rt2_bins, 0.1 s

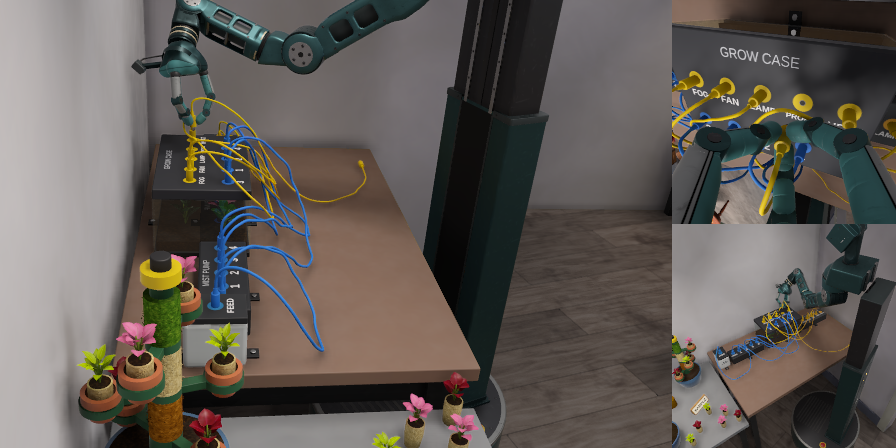R 533 -203 999, -4 36 -93, -72 -66 -23, 8, tips 0 -11 150, 10 6 150, -12 7 151. Base. Camera 1002 1231 1529, -45 -77 -45, -88 47 8

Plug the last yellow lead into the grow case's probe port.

0 128 128 121 128 128 128 247 128 128 128 128 128 128 128 128 128 128 128 128
